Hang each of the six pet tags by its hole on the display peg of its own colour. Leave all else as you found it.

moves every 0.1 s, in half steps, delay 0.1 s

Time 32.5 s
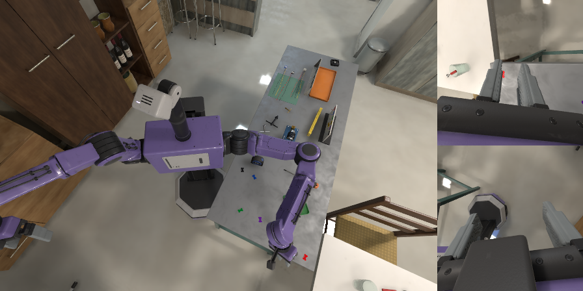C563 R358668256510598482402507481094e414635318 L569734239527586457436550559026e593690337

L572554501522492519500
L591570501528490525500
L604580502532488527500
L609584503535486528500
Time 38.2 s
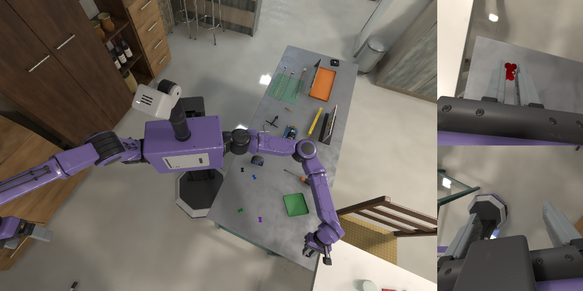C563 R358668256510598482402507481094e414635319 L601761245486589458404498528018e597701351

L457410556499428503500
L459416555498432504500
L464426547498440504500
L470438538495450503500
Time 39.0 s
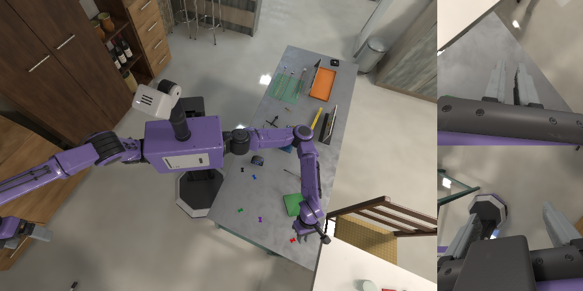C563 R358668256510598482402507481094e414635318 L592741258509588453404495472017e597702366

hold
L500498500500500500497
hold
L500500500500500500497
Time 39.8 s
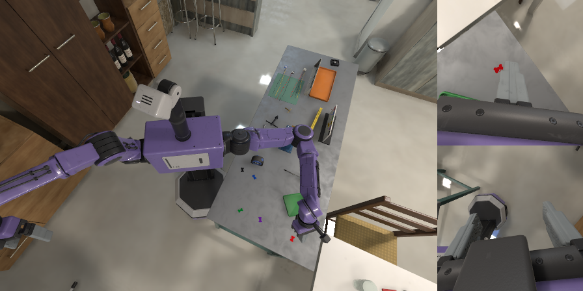C563 R358668255510598482402507481094e414635318 L591740258510588453405495471003e597702367

L501516502513518494500
L502530503522530490500
L504544502530542488500
L505556504538554485500
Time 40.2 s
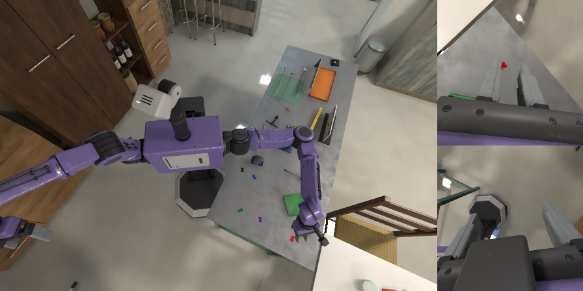C563 R358667256510598481402507481094e414635318 L592744259508592461401502484026e597701363

L505562504542564487500
L506566506544570491500
L506566506543570493500
L506566506539566498500
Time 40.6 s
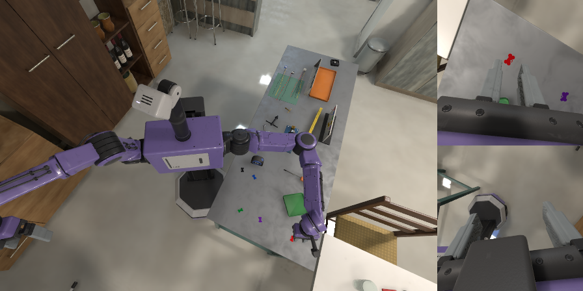C563 R358668255510598482402507481094e414635319 L593755259503598482403507522026e597700353

L505564504533558500500
L502564503524544501500
L501560502517530501500
L501548502510518501500
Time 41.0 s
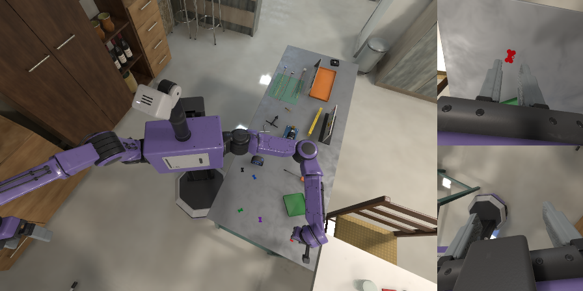C563 R358668255510598482402507481094e414635319 L593764260500600497412502547026e596700346

L501534502
hold
L500508500
hold
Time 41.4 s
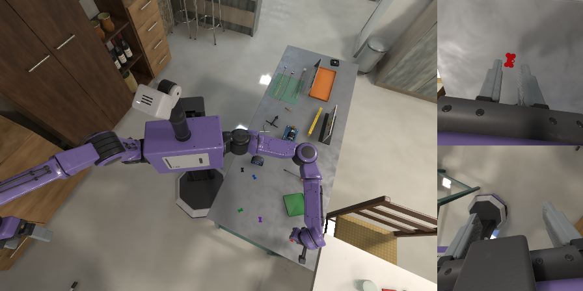C563 R358668255510598482402507481094e414635318 L593770260500600500415500552026e595701342

hold
hold
L500512500
L500522500
L500536500
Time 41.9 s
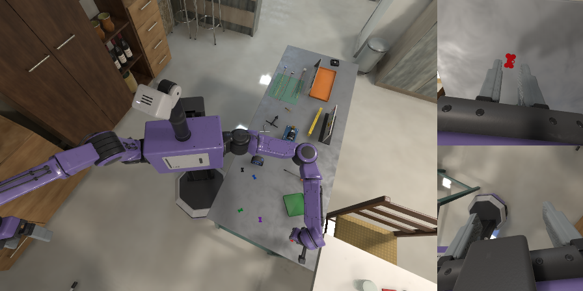C563 R358668255510598482402507481094e414635319 L593771260500600500415500552026e595701342

L500540500
L499536498
L500528500
L500520500
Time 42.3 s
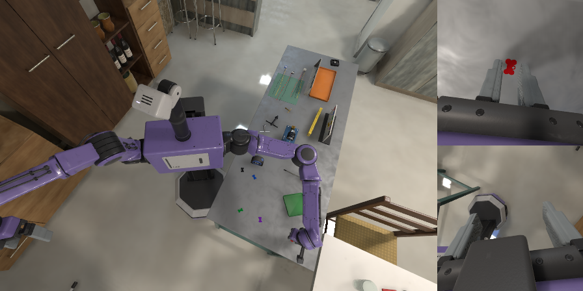C563 R358668255510598482402507481094e414635319 L593776260500600500415500552026e595702341

L500514500
hold
L500506500
hold
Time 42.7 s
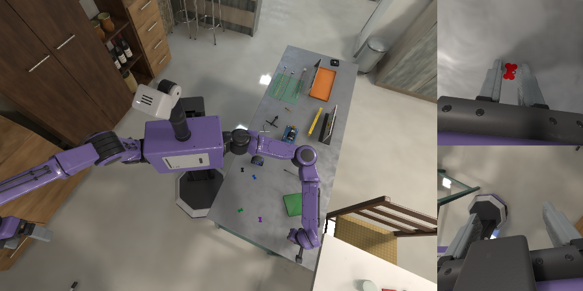C563 R358668256510598482402507481094e414635318 L593779260500600500415500552026e595702341

L500504500499500498497
hold
L500504500500500500497
hold
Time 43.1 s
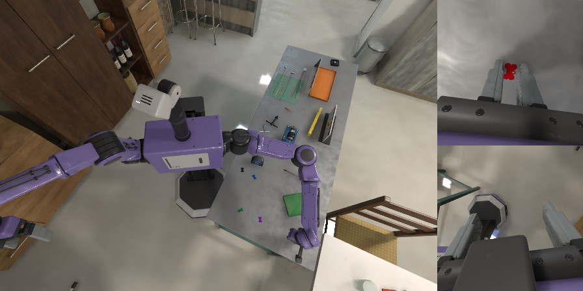C563 R358668256510598481402507481094e414635318 L593779260500600500415500552020e595702341

L502504499500498500497
hold
hold
L502504499500500500500
hold
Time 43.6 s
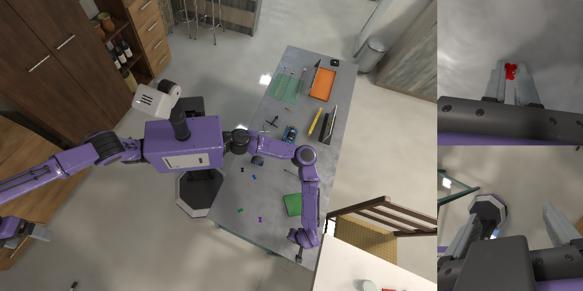C563 R358668256510598481402507481094e414635318 L593779260500600500414500552018e595702341

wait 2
L502502499490500506500
L500500500479500511500
L501500502464500521500
L499498503455500529500
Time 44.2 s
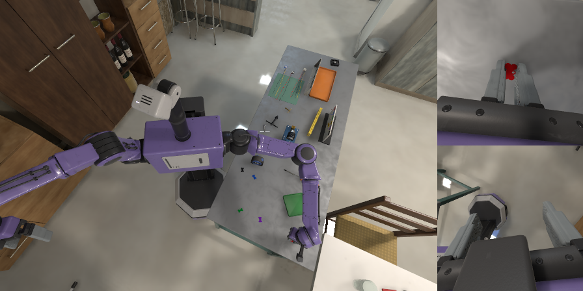C563 R358668255510598482402507481094e414635318 L593779259496600494414500552018e595703343

L502498503448500534500
L504498502448500534500
L504498502455500526500
L504500502467498519500
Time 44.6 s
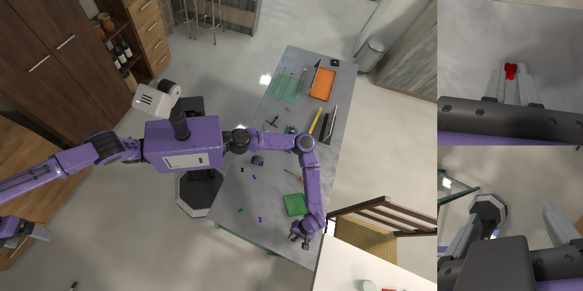C563 R358667256510598481402507481094e414635318 L593777260478591464415500552018e597703359

hold
L503500501
L501488502498498501500
L501472502501494502500
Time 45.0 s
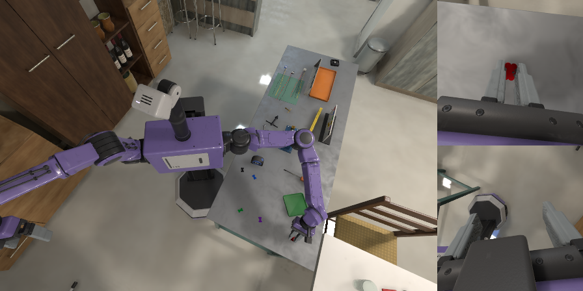C563 R358668256510598482402507481094e414635318 L593777260474586457414500552018e597703363

L494442509504478502500
L485416517508458502500
L473396529510436501500
L467388538509422503500e491490563
